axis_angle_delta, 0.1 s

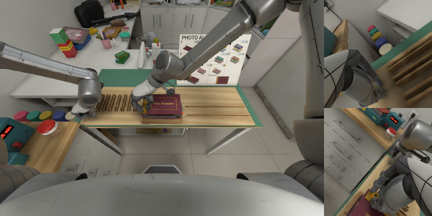R 421 86 115, -1 1 -100, -16 99 1, 8, tips 16 37 134, 26 62 136, 6 61 134, -11 46 61. L 431 386 24, 0 0 -100, 0 -100 0, 0, tips 17 -41 133, 18 -62 134, 7 -47 79, -11 -44 69. Base. Head 0 55. Camera 126 0 537, 57 0 -82, 0 -100 0

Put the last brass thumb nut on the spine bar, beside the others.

right position: -0.1 0.1 -0.1; rotation: -0.03 -0.02 -1.00 20.0; gripper: 0.0; thumb: 0.0 1.6 -0.5; index: -0.2 -1.2 -0.4; middle: 0.0 -0.3 -0.1; ring: 0.0 0.0 0.1
left position: -0.1 0.1 -0.6; rotation: 0.15 0.99 -0.05 0.3; gripper: 0.3; thumb: 0.0 0.4 0.1; index: -0.1 -0.4 0.1; middle: 0.0 0.0 0.0; ring: 0.0 0.0 0.0
base: 0.0 0.0 0.0
head: 0.0 -0.1
